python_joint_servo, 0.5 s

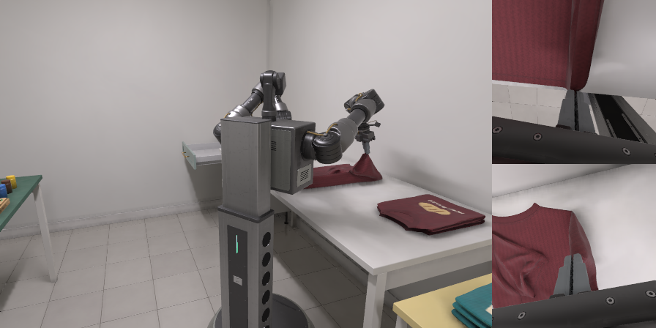R joints 115 9 -123 62 -74 18 -9, 696 -223 1020, 25 -16 -95, -51 -86 1, 2. L joints 130 -4 -116 144 -43 4 11, 282 66 939, 2 0 -100, -64 -77 -1, 2. Torso joints 676. Base. Camera -1092 -762 1440, 76 59 -27, 61 -79 -1
right.servo_j([2.011, 0.163, -2.150, 1.080, -1.300, 0.313, -0.154])
right.gripper.move(0.002)
left.servo_j([2.266, -0.066, -2.018, 2.509, -0.751, 0.066, 0.184])
left.gripper.move(0.002)
torso.move(0.676)
base.move(0.000, 0.000, 0.000)

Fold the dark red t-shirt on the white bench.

right.servo_j([1.984, 0.038, -2.177, 0.924, -1.296, 0.327, -0.139])
right.gripper.move(0.000)
left.servo_j([2.432, -0.113, -2.266, 2.507, -0.464, 0.044, 0.182])
left.gripper.move(0.001)
torso.move(0.678)
